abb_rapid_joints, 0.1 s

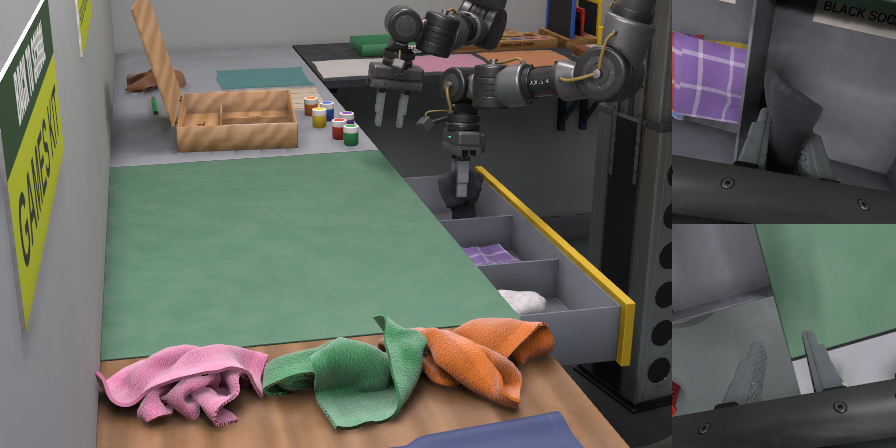R joints 0 18 -36 112 56 -100 -95, 377 -242 881, 14 -3 -99, 97 -21 14, 36. L joints 12 -2 -61 77 -15 -89 62, 328 -15 786, 10 15 -98, -21 -96 -17, 24. Torso joints 932. Base. Camera 1299 1720 1437, -35 -87 -34, -92 38 -1
T_ROB_R: MoveAbsJ [-0.2,17.7,-36.0,111.6,56.0,-99.7,-95.0], vmax, fine, tool0;
T_ROB_R: g_MoveTo 36.0;
T_ROB_L: MoveAbsJ [12.0,-1.7,-60.5,77.5,-14.8,-89.4,61.8], vmax, fine, tool0;
T_ROB_L: g_MoveTo 23.7;
Set_torso [932.4];
Set_base [0.0,0.0,0.0];

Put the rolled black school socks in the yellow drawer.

T_ROB_R: MoveAbsJ [-0.2,17.7,-35.9,111.6,56.0,-99.7,-95.1], vmax, fine, tool0;
T_ROB_L: MoveAbsJ [13.1,-2.3,-62.6,73.3,-13.9,-86.2,62.4], vmax, fine, tool0;
T_ROB_L: g_MoveTo 22.6;
